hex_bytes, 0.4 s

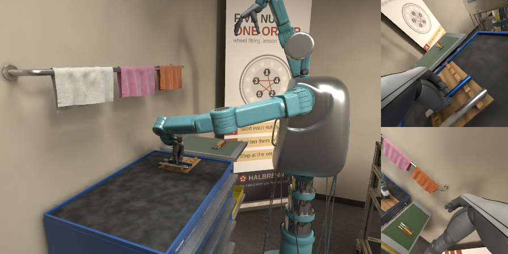R 297 -157 1382, 0 100 0, -89 0 46, 96, tips 15 -12 123, 21 106 124, 4 106 125. L -66 451 1119, 0 100 0, -41 0 -91, 8, tips 15 -36 124, 22 -59 125, 4 -59 125. Base. Camera 1439, 0 24 97, 100 1 0

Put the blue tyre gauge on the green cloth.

8008008008008008000008008008008008008008008008008017F270880E8017F2FFF800800800800800800800800800800800800
